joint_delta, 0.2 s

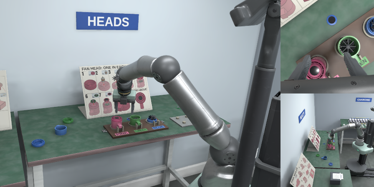R joints -37 38 -57 94 23 51 33, 609 -84 97, 17 -27 -95, -83 -56 1, 71. Torso joints 381. Base. Camera -229 933 644, 56 -76 -32, -79 -61 6

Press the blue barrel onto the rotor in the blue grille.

R513509548450507514452500 B500500500
